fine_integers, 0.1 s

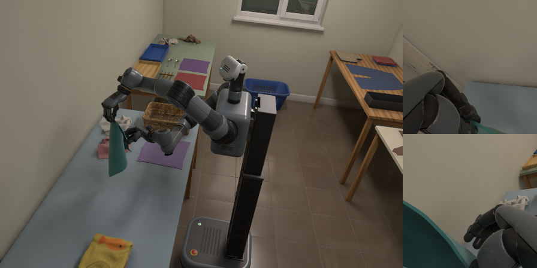R 570 114 1080, 82 38 -44, 43 -90 1, 42, tips 17 17 124, 26 76 125, 6 76 125, -15 76 121. L 610 183 1245, 4 8 -100, -58 -81 -9, 0, tips 12 -37 123, 23 -47 124, 6 -53 126, -13 -48 121. Base. Camera 62 1423 2098, 7 -82 -57, -98 -15 9
56986,11396,108000,-24258,-5481,-15221,4210,1713,1739,12396,2617,7584,12479,560,7614,12505,-1518,7601,12121,61047,18345,124464,-29085,9346,-163,0,1179,-3693,12321,2346,-4696,12376,560,-5251,12623,-1264,-4790,12098,0,0,0

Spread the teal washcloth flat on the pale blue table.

56984,11393,107999,-24259,-5480,-15221,4197,1680,1696,12392,2626,7582,12477,560,7612,12509,-1480,7606,12117,61038,18327,124481,-29090,9339,-162,0,2082,-6752,10940,2176,-3036,11535,560,-3966,12001,-1316,-4859,12098,0,-1,-1
